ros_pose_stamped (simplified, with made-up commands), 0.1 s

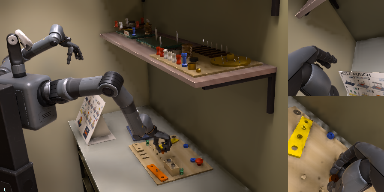R 421 -570 883, 0 0 -100, 77 -64 0, 14, tips 17 31 123, 25 61 124, 6 63 124, -13 40 61. L 555 87 1316, 0 0 -100, -100 0 0, 96, tips 17 13 122, 29 -106 123, 6 -107 125, -18 -107 121. Base. Camera -1045 -1360 1779, 81 49 -33, 49 -87 -7
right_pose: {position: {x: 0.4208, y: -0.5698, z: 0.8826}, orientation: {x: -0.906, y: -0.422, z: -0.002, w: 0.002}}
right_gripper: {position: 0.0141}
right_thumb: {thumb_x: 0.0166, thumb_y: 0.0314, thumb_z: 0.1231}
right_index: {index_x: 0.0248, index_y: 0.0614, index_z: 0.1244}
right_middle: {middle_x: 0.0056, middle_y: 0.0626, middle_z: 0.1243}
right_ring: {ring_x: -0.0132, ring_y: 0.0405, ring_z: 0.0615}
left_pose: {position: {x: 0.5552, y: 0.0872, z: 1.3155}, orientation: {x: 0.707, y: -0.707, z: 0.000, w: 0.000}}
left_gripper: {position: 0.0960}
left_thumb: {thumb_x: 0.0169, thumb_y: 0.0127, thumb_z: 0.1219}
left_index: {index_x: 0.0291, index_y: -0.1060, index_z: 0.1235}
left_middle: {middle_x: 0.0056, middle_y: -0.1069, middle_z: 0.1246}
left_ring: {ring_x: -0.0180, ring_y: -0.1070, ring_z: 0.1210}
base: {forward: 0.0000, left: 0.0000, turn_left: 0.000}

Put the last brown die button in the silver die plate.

right_pose: {position: {x: 0.4506, y: -0.5350, z: 0.9058}, orientation: {x: -0.906, y: -0.423, z: -0.001, w: 0.002}}
right_gripper: {position: 0.0006}
right_thumb: {thumb_x: 0.0171, thumb_y: 0.0369, thumb_z: 0.1222}
right_index: {index_x: 0.0249, index_y: 0.0591, index_z: 0.1236}
right_middle: {middle_x: 0.0056, middle_y: 0.0601, middle_z: 0.1235}
right_ring: {ring_x: -0.0132, ring_y: 0.0405, ring_z: 0.0590}
left_pose: {position: {x: 0.5556, y: 0.0877, z: 1.3154}, orientation: {x: 0.707, y: -0.707, z: 0.000, w: 0.001}}
base: {forward: 0.0000, left: 0.0000, turn_left: 0.001}
